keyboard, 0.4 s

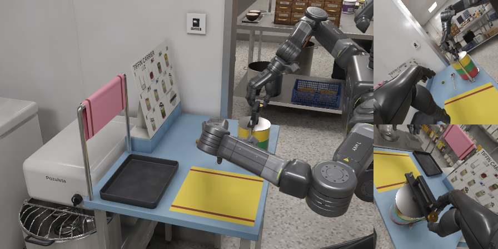R 275 626 1404, 0 100 0, -97 0 -23, 23, tips 15 25 125, 24 63 126, 6 62 126, -10 40 66, -21 39 59. L 105 614 1082, 6 86 50, -10 50 -86, 96, tips 15 12 123, 21 -106 124, 4 -106 125, -13 -107 122, -28 -104 102. Base. Camera 1642, 0 45 89, 100 0 0

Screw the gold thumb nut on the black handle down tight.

R> e1 x18 thumb 1 17 -5 index -1 -4 -2 middle 0 -2 -3 ring 0 0 -3 little 0 0 -2
